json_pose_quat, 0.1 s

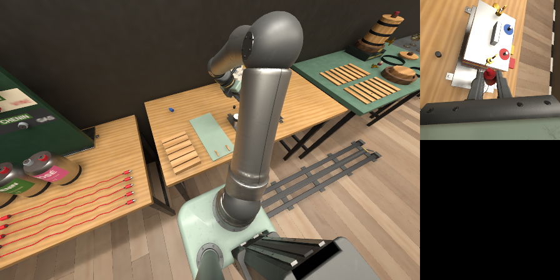R 461 -268 186, -21 -57 -79, -87 -25 42, 21. Base. Camera -3 121 677, 51 -23 -83, -41 -91 0
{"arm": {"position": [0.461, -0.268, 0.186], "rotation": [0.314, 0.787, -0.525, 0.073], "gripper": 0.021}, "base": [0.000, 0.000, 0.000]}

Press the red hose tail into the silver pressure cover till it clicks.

{"arm": {"position": [0.435, -0.303, 0.188], "rotation": [0.343, 0.721, -0.573, 0.186], "gripper": 0.000}}
